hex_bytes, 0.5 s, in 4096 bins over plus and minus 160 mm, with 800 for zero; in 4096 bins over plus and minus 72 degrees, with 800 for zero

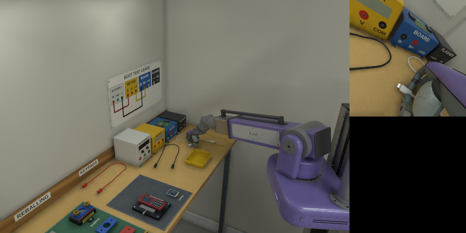R 100 849 1451, -2 100 0, -54 -1 84, 0, tips 18 36 103, 19 60 104, 7 33 79, -8 29 71, -16 30 62. Base. Camera 845, 0 41 91, 100 0 0

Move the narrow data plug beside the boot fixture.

7E48FE69B80F888928FFF8008008008008008008007F47C08047F97BE8038047EB800800800
